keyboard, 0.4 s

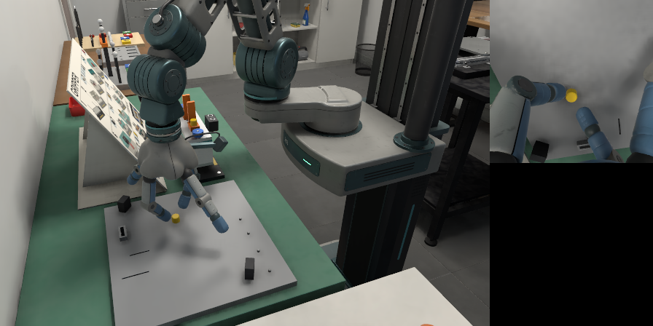R -143 463 585, 0 100 0, -61 0 -80, 26, tips 0 -23 157, 124 0 138, 0 22 157, -124 0 138. Base. Camera 1359, 0 53 85, 100 1 0

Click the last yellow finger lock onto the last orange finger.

> d1 f12 s1 x9 thumb 0 4 0 middle 0 -5 0
